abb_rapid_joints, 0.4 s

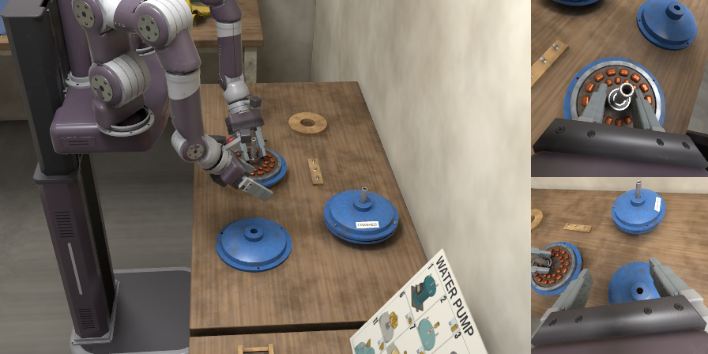R joints 37 -8 82 104 121 45 2, 358 -245 168, 67 25 -70, 35 -94 0, 94. L joints -10 24 78 76 118 41 3, 371 2 71, 24 -63 -74, -94 -35 -1, 42. Torso joints 803. Base. Camera 261 -1403 1080, 8 79 -61, 100 -9 2
T_ROB_R: MoveAbsJ [37.1,-8.3,82.3,103.9,121.0,44.8,2.3], vmax, fine, tool0;
T_ROB_R: g_MoveTo 94.0;
T_ROB_L: MoveAbsJ [-10.1,24.1,77.6,75.7,118.5,41.4,2.6], vmax, fine, tool0;
T_ROB_L: g_MoveTo 41.9;
Set_torso [802.7];
Set_base [0.0,0.0,0.0];

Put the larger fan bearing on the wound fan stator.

T_ROB_R: MoveAbsJ [37.1,-8.2,82.4,103.8,121.1,44.8,2.2], vmax, fine, tool0;
T_ROB_L: MoveAbsJ [-10.3,23.0,77.4,76.7,118.4,41.0,3.0], vmax, fine, tool0;
